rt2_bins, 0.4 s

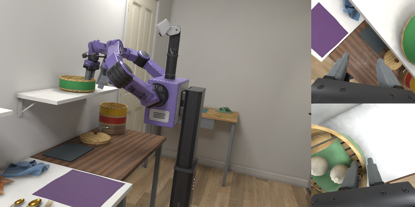R 562 -4 1230, 16 -4 -99, -23 -97 0, 23. L 367 235 1249, 30 5 -95, 55 -82 13, 64. Base. Camera -310 1618 1457, 25 -95 -18, -96 -27 11

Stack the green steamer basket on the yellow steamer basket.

0 128 128 121 128 128 128 192 128 128 128 128 128 128 80 128 128 128
